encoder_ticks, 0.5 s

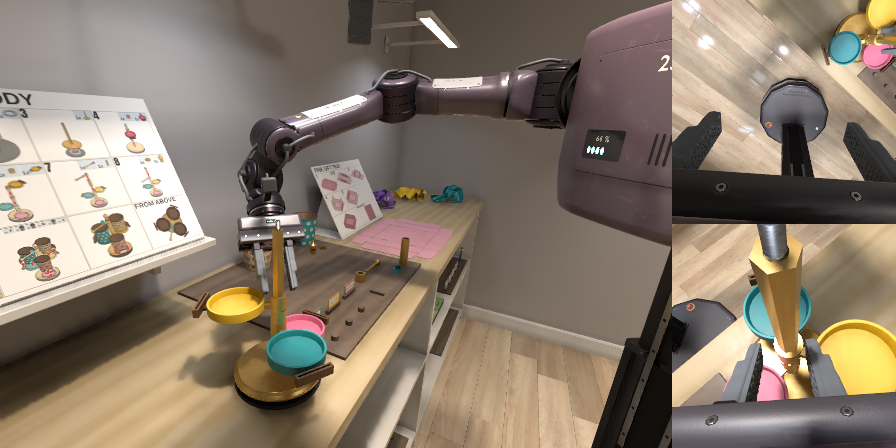R joints 91 31 -114 60 -53 51 -156, 580 -131 174, -18 64 -75, 96 27 0, 38. L joints 154 7 -138 79 -78 67 140, 499 118 521, 0 0 -100, 0 -100 0, 110. Torso joints 839. Base. Camera 557 398 443, -12 -95 -29, -99 12 4
3081,2402,753,2732,1441,2632,276,38,3804,2129,481,2950,1155,2815,3641,110,839,0,0,2048

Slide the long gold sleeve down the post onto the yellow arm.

3139,2536,681,2776,1414,2680,198,38,3805,2129,481,2951,1155,2815,3642,110,839,0,0,2048
